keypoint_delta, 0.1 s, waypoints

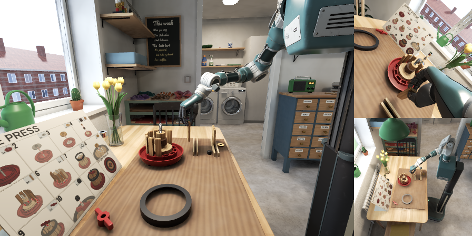R 53 216 771, -3 100 -1, -97 -3 -23, 4, tips 15 37 124, 23 57 125, 5 56 125, -10 41 57, -21 40 52. Base. Camera 1136, 0 24 97, 100 1 0

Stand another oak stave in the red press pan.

R445496483490500499500500495t504526488i498487495m501487494r500502499l500500500 B500500500
